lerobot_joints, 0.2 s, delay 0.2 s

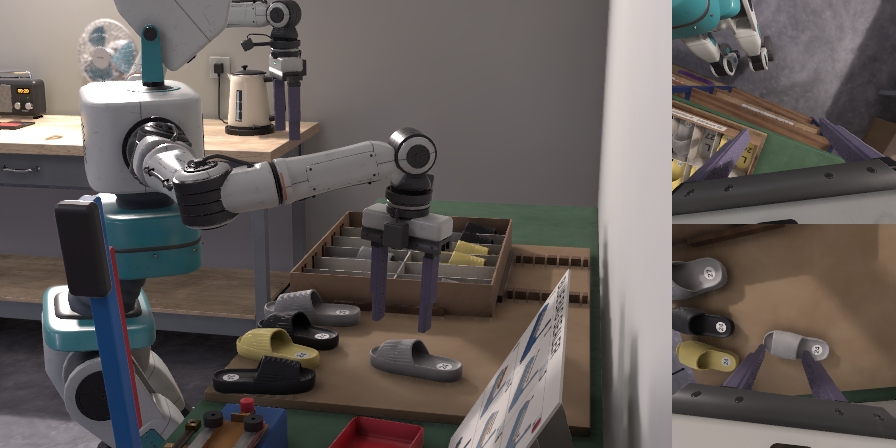R joints 73 88 -63 85 -89 102 -46, 363 -577 97, -4 5 -100, 68 -73 -6, 68. L joints -28 131 48 106 128 -91 43, 393 272 250, 0 0 -100, 0 100 0, 128. Torso joints 299. Base. Camera -129 -1939 626, 27 93 -26, 96 -28 -1
{"right_j1.pos": 73.2, "right_j2.pos": 88.1, "right_j3.pos": -63.2, "right_j4.pos": 84.6, "right_j5.pos": -88.9, "right_j6.pos": 102.3, "right_j7.pos": -46.1, "right_grip.pos": 53, "left_j1.pos": -27.6, "left_j2.pos": 131.3, "left_j3.pos": 48.4, "left_j4.pos": 105.6, "left_j5.pos": 127.9, "left_j6.pos": -91.4, "left_j7.pos": 42.8, "left_grip.pos": 100, "t1.pos": 299.4, "forward.pos": 0.0, "left.pos": 0.0, "turn_left.pos": 0.0}

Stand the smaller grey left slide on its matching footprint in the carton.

{"right_j1.pos": 70.3, "right_j2.pos": 89.0, "right_j3.pos": -65.2, "right_j4.pos": 85.7, "right_j5.pos": -88.2, "right_j6.pos": 97.5, "right_j7.pos": -46.0, "right_grip.pos": 53, "left_j1.pos": -27.6, "left_j2.pos": 131.3, "left_j3.pos": 48.4, "left_j4.pos": 105.6, "left_j5.pos": 127.9, "left_j6.pos": -91.4, "left_j7.pos": 42.8, "left_grip.pos": 100, "t1.pos": 299.4, "forward.pos": 0.1, "left.pos": 0.0, "turn_left.pos": 0.0}
